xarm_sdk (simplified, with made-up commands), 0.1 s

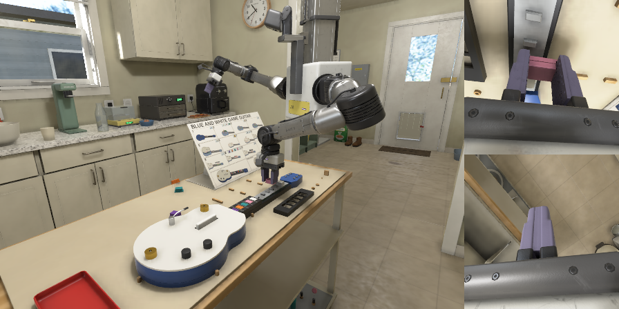R 479 -361 398, 52 2 -85, 10 -99 4, 0. L 361 298 74, 0 0 -100, 58 -82 0, 29. Base. Camera 721 1159 436, -23 -93 -27, -97 25 -3
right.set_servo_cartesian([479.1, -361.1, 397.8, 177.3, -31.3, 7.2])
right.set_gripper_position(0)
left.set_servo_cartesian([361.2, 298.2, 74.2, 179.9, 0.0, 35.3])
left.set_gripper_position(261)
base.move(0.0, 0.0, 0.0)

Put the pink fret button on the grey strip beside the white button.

right.set_servo_cartesian([479.3, -361.0, 398.3, 177.2, -31.3, 7.2])
left.set_servo_cartesian([341.0, 301.7, 74.2, 180.0, 0.1, 35.3])
left.set_gripper_position(0)
base.move(-0.1, 0.0, 0.0)
